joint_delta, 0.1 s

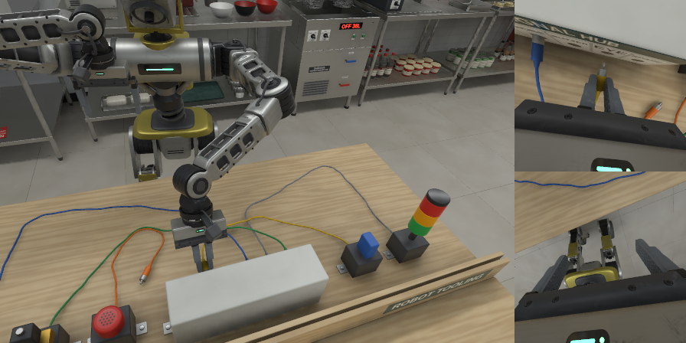R joints 121 41 -81 133 128 -95 95, 241 -116 252, 0 0 -100, 0 -100 0, 110. L joints 96 15 -111 70 -97 65 -113, 600 85 52, 34 5 -94, 15 -99 0, 13. Torso joints 405. Base. Camera 989 98 687, -72 17 -67, 18 98 6

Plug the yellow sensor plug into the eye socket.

L495496499494497494500487
